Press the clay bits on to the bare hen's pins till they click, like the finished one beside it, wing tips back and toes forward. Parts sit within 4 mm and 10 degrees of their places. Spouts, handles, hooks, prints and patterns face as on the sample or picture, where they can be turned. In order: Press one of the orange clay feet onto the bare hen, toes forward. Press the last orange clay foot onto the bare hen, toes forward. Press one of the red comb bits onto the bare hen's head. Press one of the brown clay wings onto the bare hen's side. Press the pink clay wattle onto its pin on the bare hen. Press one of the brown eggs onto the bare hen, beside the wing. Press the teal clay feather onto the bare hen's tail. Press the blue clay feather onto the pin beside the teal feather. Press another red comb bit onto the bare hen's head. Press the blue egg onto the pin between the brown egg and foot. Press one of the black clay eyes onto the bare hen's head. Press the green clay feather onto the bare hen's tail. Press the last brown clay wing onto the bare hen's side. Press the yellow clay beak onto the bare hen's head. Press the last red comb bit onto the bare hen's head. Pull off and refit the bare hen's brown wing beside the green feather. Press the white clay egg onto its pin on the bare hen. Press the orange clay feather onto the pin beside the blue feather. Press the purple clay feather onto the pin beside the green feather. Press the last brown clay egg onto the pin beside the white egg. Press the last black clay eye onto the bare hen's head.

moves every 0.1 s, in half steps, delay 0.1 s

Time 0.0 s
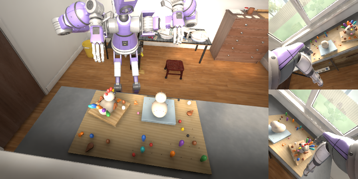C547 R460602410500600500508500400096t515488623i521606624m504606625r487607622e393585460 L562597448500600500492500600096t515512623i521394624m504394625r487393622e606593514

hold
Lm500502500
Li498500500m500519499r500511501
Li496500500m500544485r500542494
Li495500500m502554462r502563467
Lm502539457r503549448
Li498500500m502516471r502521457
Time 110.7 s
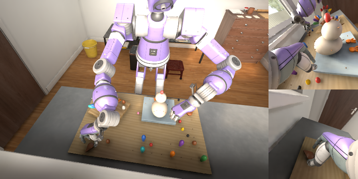C547 R447675318492597475404499530029t515516624i515577625m506544574r490540566e462617396 L560668353490599501592509538000t515464624i516442626m506456574r490460566e640621411

R499520498t500505500i500495500m500500499r500500499
R500512500t500501500i500499500m500500501r500500501
Rt500502500i500497500m500500501r501500500
Ri500501500r500500501
hold
R498504501502502501500t500502500i500497500
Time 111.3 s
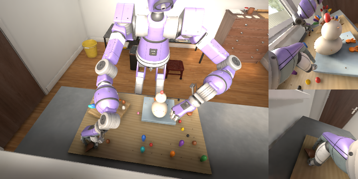C547 R447678317492596475404499529025t515518624i515573625m506543574r490540566e465618395 L560668353490599501592509538000t515464624i516442626m506456574r490460566e640621411

R498502501t500505500i500495500
R500502500
R498502501i499495500
Rt500505500i499495500
Rt500505500i500495500
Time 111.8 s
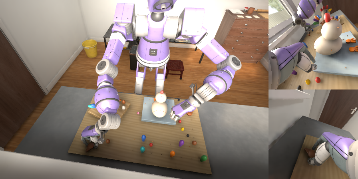C547 R448678317492597476405499530021t515520624i515569626m506543575r490540567e466617395 L560668353490599501592509538000t515464624i516442626m506456574r490460566e640621411

Rt501506500i501494500
Rt501507500i501494500
Rt500504499i500497499
Rt501509498i501494498m500500498r500500498
Rt501512497i501492497m500500497r500500497
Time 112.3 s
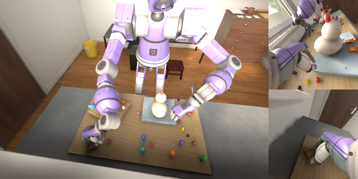C547 R448678317491597476405499530018t515520625i515564626m506544575r490540567e466617395 L560668353490599501592509538000t515464624i516442626m506456574r490460566e640621411

R498500501m500500497r500500497
R498494501t501512498i501492498m500500497r500500497
R498484501t501509499i501493498m500500497r500500497
R501470504498500499500t501506500i501495499m500500497r500500497
R507458510496500495500m500500497
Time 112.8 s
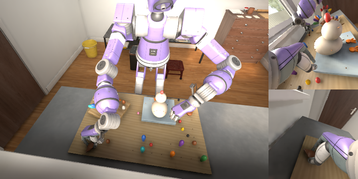C547 R447677317491597476405499530017t515522624i515564626m507544570r490540562e466617395 L560668353490599501592509538000t515464624i516442626m506456574r490460566e640621411

R518442520492498486500r500501499
R529426529487496477500e425500535
R537416539485496471500e425498541
R545416545485496469500t500508498i500493498e439500539
R555424553484496467500i501492498m500500499r500501499
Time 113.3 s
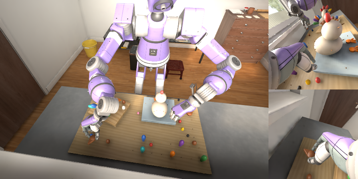C547 R453661323505594467405515528017t515522625i516564626m507544567r490541560e450617402 L560668353490599501592509538000t515464624i516442626m506456574r490460566e640621411

R563440559485496469500t501509498i501491497m500501498r500501498
R572454566484496467500t501510498i501490497m500501498r500501498
R577468569484496467500m500501497r500501498
R580482572484496467500r500501498e486538544
R582492572484496467500e490540545
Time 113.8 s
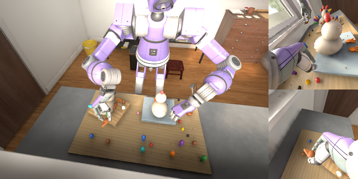C547 R470646338531583454412544520017t515522624i515564625m507545565r490543558e441623412 L560668353490599501592509538000t515464624i516442626m506456574r490460566e640621411

R582500572484494467500
R584504573484494467500
R585510571482496468500
R586516564482496468500
R585526561484496467500
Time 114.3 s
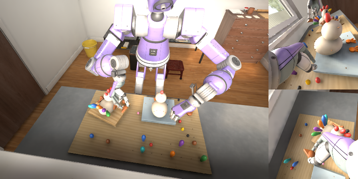C547 R492644356553564444427568508017t515522624i515564625m507545563r490543556e441635425 L560668353490599501592509538000t515464624i516442626m506456574r490460566e640621411

R583538557484494467500
R579552556482494468500t501508499i501492498e532564601
R575562557482496468500t501509499i501491498e555574630
R567564557485496469500i501492498e573568649
R558558554486496473500t501508499m500500501r500499501e577548648
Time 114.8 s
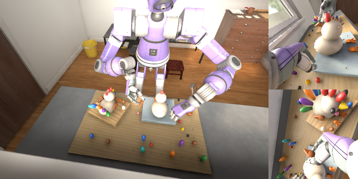C547 R514654370570537439450586494017t515522625i515564625m507545563r490543556e449651448 L560668353490599501592509538000t515464624i516442626m506456574r490460566e640621411

R549544538488498481500t501506499i501493498m500499502e573532614
R539528518492500488500t501507498i501492498r500499501e563520567
R522512504t501508498e537510527
Rt501506499i501494499r500500501e515504508
Rm500500502r500500502
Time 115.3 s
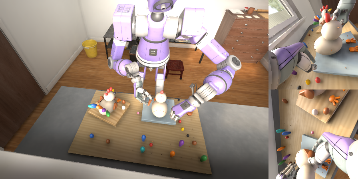C547 R525663378576520438464592485017t515522624i515564626m507544565r490542557e465659471 L560668353490599501592509538000t515464624i516442626m506456574r490460566e640621411

Rt500505499r500499502
hold
R500504500500502500500 L499504498
R501506502500504500500 L499506498500502500500
R502506501 L500508500
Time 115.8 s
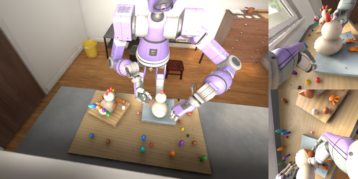C547 R525663378575520437463592486017t515522624i515564626m507544567r490541559e465659472 L560669353490599501592509538000t515464624i516442626m506456574r490460566e640621411

R504504499500502500500 L500510500
R503502497 L500510500
R505502496 L500510500
R506502498 L500508500
R506502498 L500508500
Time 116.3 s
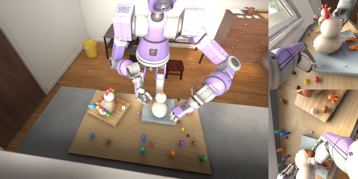C547 R526664377574520436463592486017t515522624i515564626m507544567r490541559e467659472 L560671353490599501592509537000t515464624i516442626m506456574r490460566e640622411

R506502498
R505502496
hold
R502500499
hold
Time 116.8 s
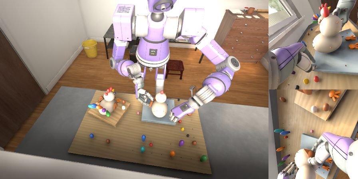C547 R527664377574520436463592486017t515522624i515564626m507544567r490541559e468660472 L560672353490599501592509537000t515464624i516442626m506456574r490460566e640623411

hold
R502500499t501507499i501492498m499500502r500500501 L500502500
Rt502513498i502487496m499500501 L500504500
Rt502519496i503480493m500500499r500501499
Rt502520496m500500497r500501498 L500502500
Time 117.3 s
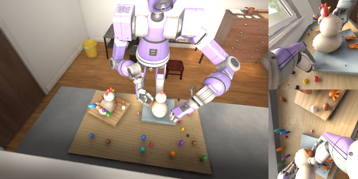C547 R527664377574520436463592487016t515522624i515564626m506544568r490541560e469660472 L560672353490599501592509537000t515464624i516442626m506456574r490460566e640623411

Rt502520495i503480493r500501497 L500502500
Rm500500497
Rm500501498r500501498
hold
Rt501515496i502485495 Lt500501501
R500500500t500505499i501495499
R498500501t500499500i500501500m500499501r500499501
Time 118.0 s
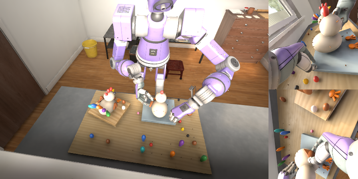C547 R527664377574520436463592487016t515523624i515563625m506545563r490543556e468660472 L560672353490599501592509537000t515464624i516442626m506456574r490460566e640623411

Rt500499500i500501500
Ri500501500
hold
Lt500502500
Rt500505500i500495500m500500510r500498509
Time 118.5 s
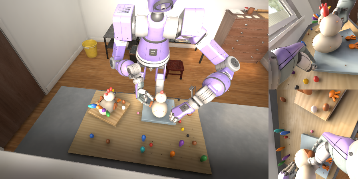C547 R527664377574520436463592486019t515521624i515566626m506544564r490542557e468660472 L560672353490599501592509537000t515463625i516442626m506456574r490460566e640623411

Rt500507500i500493500
Rt500508499i501492498
Rt502523493i504478491m500500499r500500499
Rt504537486i507466482m500500497r500500497
Rt504539484i507464481m500500497
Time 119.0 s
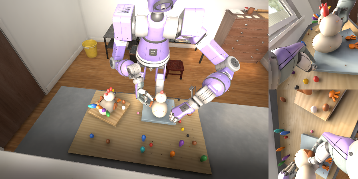C547 R527664377574520436463592487015t515523625i515563626m506544573r490540565e468660472 L560672353490599501592509537000t515464624i516442626m506456574r490460566e640623411

Rt502530488i506471486m500500497r500500497 Lt501502501
R507502496m500500497
Rt503530488i506470485m500500497r500500497
R509502495t502530487i506469484m500500497r500501497
Lt501502500
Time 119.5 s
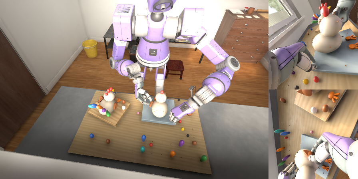C547 R526664377574520436463592486006t516530623i516559625m507544568r490540560e468659472 L559672353490599501592509537000t515464625i516442626m506456574r490460566e640623411

Rm500500497r500501498
hold
R509502495502500499500
R509502495509502495500t503530487i506469483m500501499r500501499e526506496 L502508499
R509500495514504492500e544510495 L502514499
R509502495513504494500e540508494 L502518499
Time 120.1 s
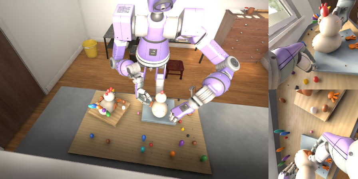C547 R526664377574521436464593489006t516530623i516559625m507544564r490542557e469660472 L559672353490599501592509537001t515465624i516442626m506456574r490460566e640623411

R511502495t503532486i506467482 L500520500
R514504492 L500522500
R520506490t503533485i507466481 L501524502
R525508486e509504483 L501524502502500499500t500501501
R527508484e504504478
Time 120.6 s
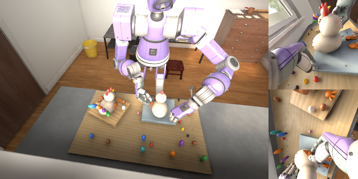C547 R527664377573523435466594494007t516530623i516559625m507545564r490543557e474661472 L560673353490600501592509537001t515465624i516442626m506456574r490460566e639623411

R527508484e505504480
L502526499
Lt502500501
Lt502500501
Lt502500501
hold
